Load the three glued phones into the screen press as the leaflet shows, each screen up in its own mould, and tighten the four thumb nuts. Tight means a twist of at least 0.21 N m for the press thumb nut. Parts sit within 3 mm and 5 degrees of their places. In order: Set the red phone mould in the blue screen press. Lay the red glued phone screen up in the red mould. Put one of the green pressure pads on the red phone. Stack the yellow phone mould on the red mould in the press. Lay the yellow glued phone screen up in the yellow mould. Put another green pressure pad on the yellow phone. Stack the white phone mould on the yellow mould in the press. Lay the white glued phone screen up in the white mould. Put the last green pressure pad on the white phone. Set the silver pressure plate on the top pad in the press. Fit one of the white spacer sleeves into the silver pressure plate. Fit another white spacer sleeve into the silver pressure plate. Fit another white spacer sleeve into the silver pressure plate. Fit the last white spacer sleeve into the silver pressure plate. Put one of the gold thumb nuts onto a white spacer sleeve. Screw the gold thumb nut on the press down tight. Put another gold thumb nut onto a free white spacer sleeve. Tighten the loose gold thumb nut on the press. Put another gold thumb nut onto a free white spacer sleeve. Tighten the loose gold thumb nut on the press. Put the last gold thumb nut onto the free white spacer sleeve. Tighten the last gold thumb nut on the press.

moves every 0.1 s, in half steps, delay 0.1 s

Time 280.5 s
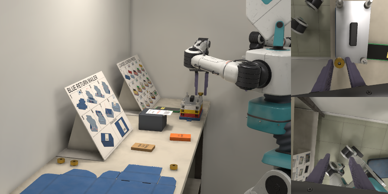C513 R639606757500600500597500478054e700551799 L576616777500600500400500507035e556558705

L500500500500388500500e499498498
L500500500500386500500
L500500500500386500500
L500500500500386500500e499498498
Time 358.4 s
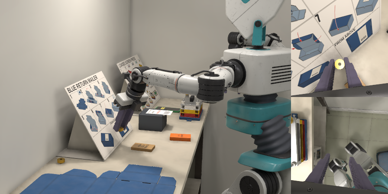C513 R610606743500600500595500470054e668547790 L476622641467588535573500569026e554564568

L524484632e402498546
L525484629500498500500e395502558
L523484630
L523484630503498501500
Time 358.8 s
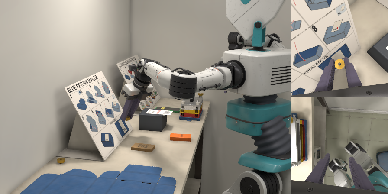C513 R610605743500600500595500470054e668547789 L482618673467588534572500570026e533564578

L525486629502498499500
L528484630502498499500
L540484624
L560484615501498502500
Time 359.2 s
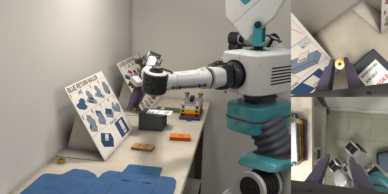C513 R610606743500600500595500470054e668547789 L488615701466588534571500571026e510566601

Re500500500 L585482598501498502500e453498626
L604484581e469490621
L612484568502500499500e481492625
L615486565501498497500e492492635
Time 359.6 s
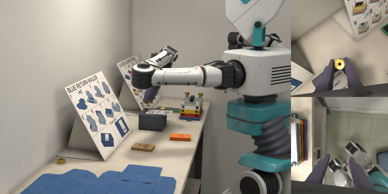C513 R610606743500600500595500470054e668547789 L508612721465587533570501572026e500566629

L615486567e505486643
L615486567e521478644
L615486565502498499500e534456634
L608486559e549432618
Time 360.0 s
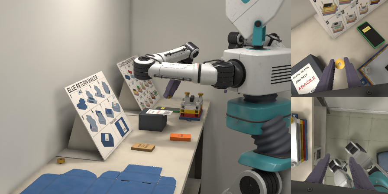C513 R610606743500600500595500470054e668547790 L533609736465588533569500573026e501563659

L584488546500500500500e546446589
L558494531e535474559
L527504516e517496528
L509510505e503506507
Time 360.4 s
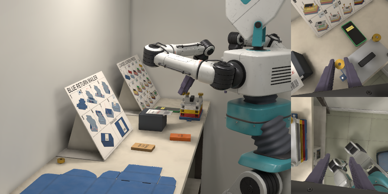C513 R610606743500600500595500470054e668547789 L548607744464587532568501573026e510553680

L500510500
L500504500
L500502500
hold
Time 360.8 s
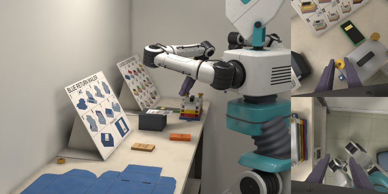C513 R610606743500600500595500470054e668547789 L549608745465588533568500573026e510554681

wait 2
L498502501
L498504501
L497508499
L499514498
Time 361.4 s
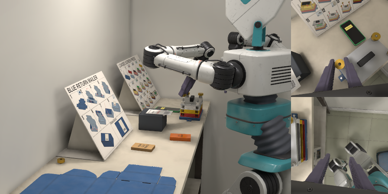C513 R610606743500600500595500470054e668547789 L549609745465588533568500573026e510554681

L500518500
L500518500
L500514500
L500510500
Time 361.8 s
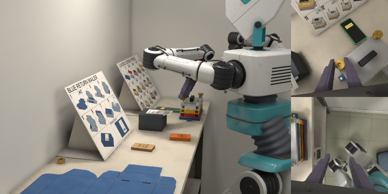C513 R610606743500600500595500470054e668547789 L549613745465588533568500573026e510556681

hold
L500502500
hold
hold
L500502500500500500510
L500502500500500500509
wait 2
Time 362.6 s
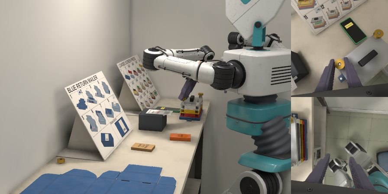C513 R610606743500600500595500470054e668547789 L549614745465587533568500573026e510557681

L500500500
hold
L499498498495488494500
L501498497488466483500e511484515
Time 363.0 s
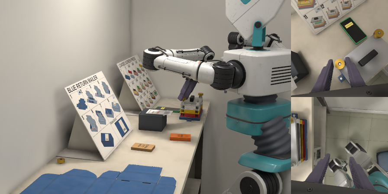C513 R610606743500600500595500470054e668547789 L549614745465588533568500573035e510557681

L503500497482452475500e514476518
L503502497482448471500
L503504497486448469500
L504504498491448469500
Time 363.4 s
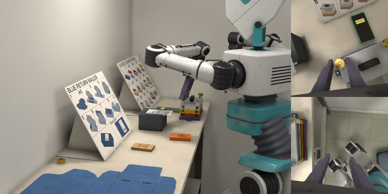C513 R610606743500600500595500470054e668547789 L549614744471594516547500588035e512554684

L504504498494450468500
L502506499496450467500e483516477
L500504500497460475481
L500502500500480489500
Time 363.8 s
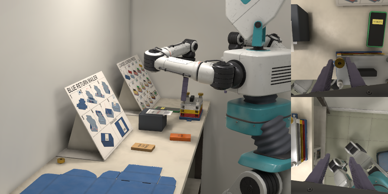C513 R610606743500600500595500470054e668547789 L550615744495600501505500600035e510558682

hold
L500500500
hold
hold
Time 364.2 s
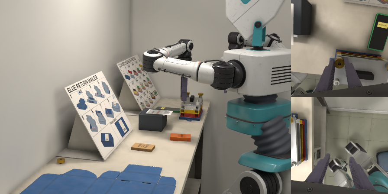C513 R610606743500600500595500470054e668547789 L550615744500600500496500600026e510559681

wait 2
L500500500500548500500
L500500500500596500500
L500500500500614500500
L500500500500614500500
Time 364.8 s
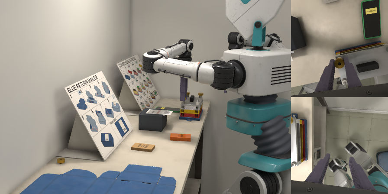C513 R610606743500600500595500470054e668547789 L550615744500600500540500592026e509560681

L500500500500614500500e500502500
L500500500500614500500
L500500500500614500500
L500500500500614500500
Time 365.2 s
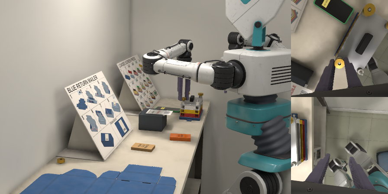C513 R610606743500600500595500470054e668547789 L550615744500600500592500540026e509561681

L500500500500614500500e500502500
L500500500500614500500
L500500500500614500500
L500500500500614500500
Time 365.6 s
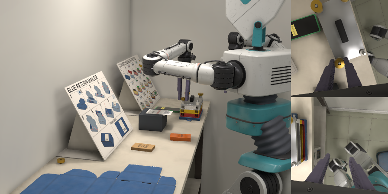C513 R610606743500600500595500470054e668547789 L550615744500600500585500448026e510563682

L500500500500614500500e500500500
L500500500500616500500
L500500500500616500500
L500500500500614500500
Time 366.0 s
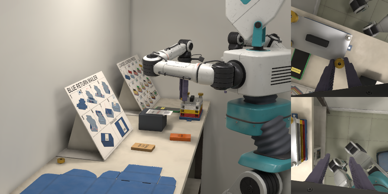C513 R610606743500600500595500470054e668547789 L550615744500600500516500401026e510563682

L500500500500614500500e500500500
L500500500500614500500
L500500500500614500500
L500500500500614500500e498484495
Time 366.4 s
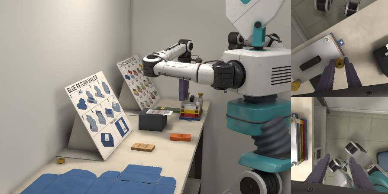C513 R610606743500600500595500470054e668547789 L550615744500600500436500423026e510564682

L500500500500614500500e497478493
L500500500500614500500
L500500500500616500500
L500500500500608500510e500500500
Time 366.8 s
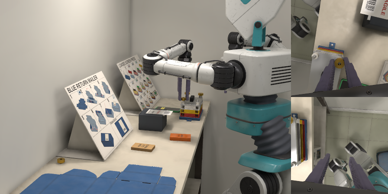C513 R610606743500600500595500470054e668547789 L550615744500600500401500487026e510562682

L500500500500566500509
L500500500500524500500
hold
hold
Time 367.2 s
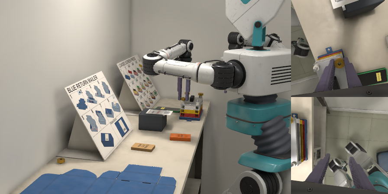C513 R610606743500600500595500470054e668547789 L550615744500600500407500538033e510562682

hold
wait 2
L500500500500452500500
L500500500500406500500
L500500500500388500500
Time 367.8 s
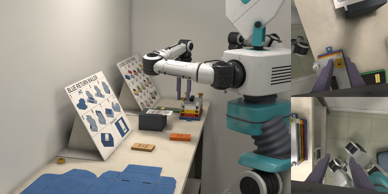C513 R610606743500600500595500470054e668547789 L550615744500600500403500525035e510562682

L500500500500388500500e498492496
L500500500500388500500
L500498500500388500500
L499500498500388500500
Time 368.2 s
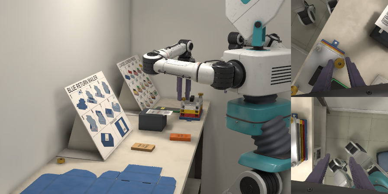C513 R610606743500600500595500470054e668547789 L550615744500600500417500445035e510561682

L499500498500386500500e498492495
L500500500500386500500
L500500500500388500500
L500500500500388500500e499492498
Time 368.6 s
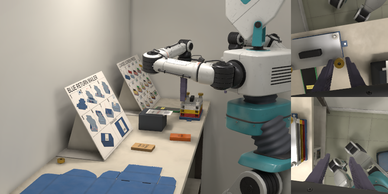C513 R610606743500600500595500470054e668547789 L550615743500600500476500403035e509560681

L500500500500388500500
L500500500500388500500
L500502500500386500500e503490501
L500500500500386500500
